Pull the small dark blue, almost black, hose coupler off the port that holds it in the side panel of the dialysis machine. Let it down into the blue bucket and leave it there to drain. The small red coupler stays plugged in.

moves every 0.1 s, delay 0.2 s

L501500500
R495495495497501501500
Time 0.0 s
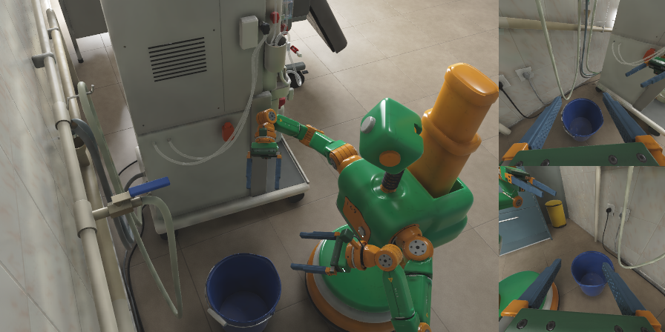C548 R513772466495545411403517514080e558773527 L533750398417545534531486594080e600757345

R488486487492504503500
R479476480487506504500
R473467475483508505496
R470460474480509507500
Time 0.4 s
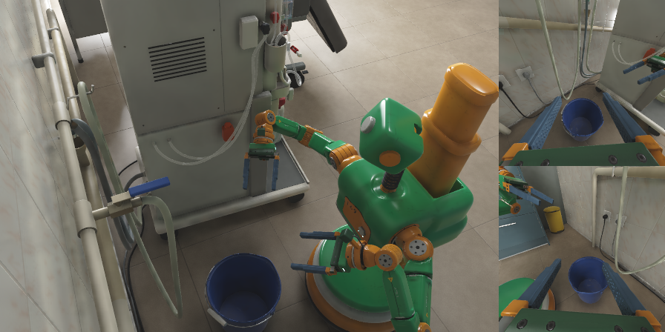C548 R508767461490536407403516517080e556773526 L533750398417545533531486594080e599757345

R469455476478510508500
R471452480477510508500
R473448483477510509496
R476446487477510509500
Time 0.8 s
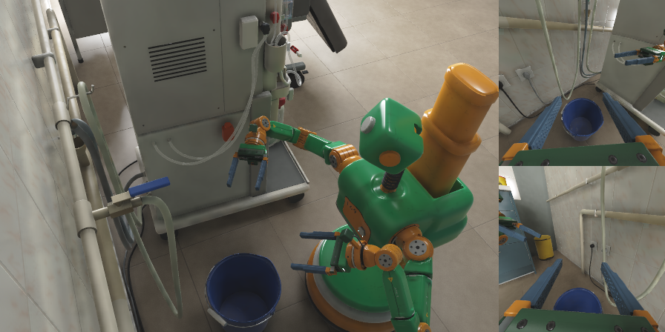C548 R494749450475505403404513526076e550773523 L533750398417545533531486594080e599757345

R479445491477510509500
R482444496477510509500
R486444501477509509496
R490444505476509509500
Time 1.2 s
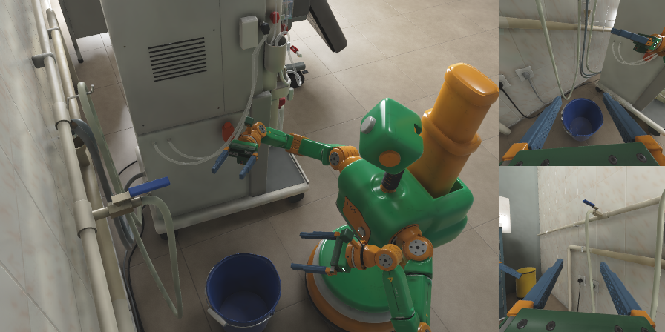C548 R484723446462467414407511536068e543774516 L533750398417545533531486594080e599757345

R493445509476510509500
R497446513477510509500
R501448516477510509496
R505450520477510508500
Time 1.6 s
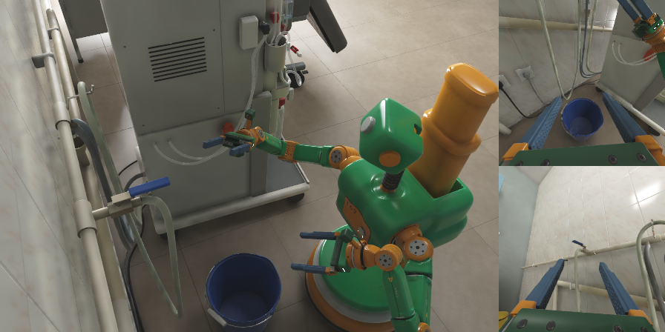C548 R481700450458436436412513545064e536774509 L533750398417545533531486594080e599757345

R509452523477509508500
R513455526476509507500
R515460529476509506496
R517465532476510505500
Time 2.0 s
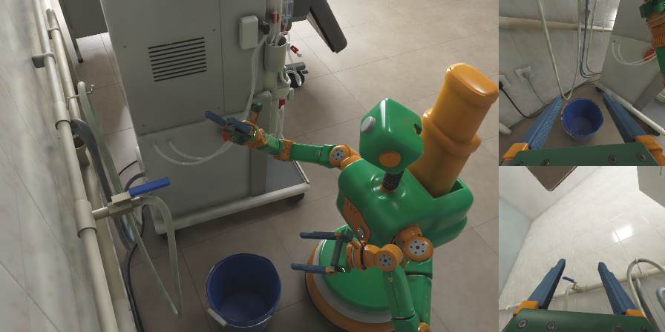C548 R483682458459417463416519551064e532767508 L533750398417545533531486594080e599757345

R518469532476509505500
R520473533476508504500
R521478534476508502496
R522483534476508501500
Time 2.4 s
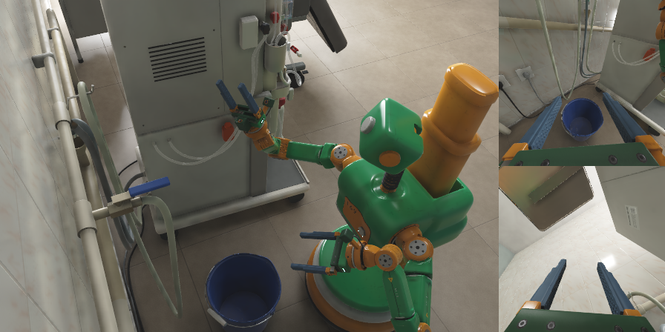C548 R490668472461408500422533554060e527763501 L533750398417545534531486594080e599757345

R523487534475507501500
R523492534475506500500
R523496532475505499496
R522499531475504498500
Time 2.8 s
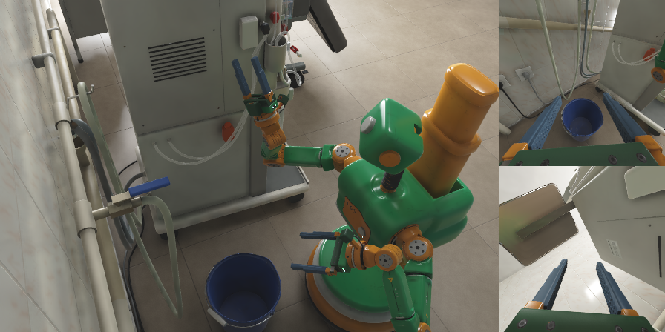C548 R500662488463417541429554545052e523758489 L533750398417545534531486594080e599757345

R521502529475504497500
R519504528475503496500
R518506526475502496496
R517507524476501495500
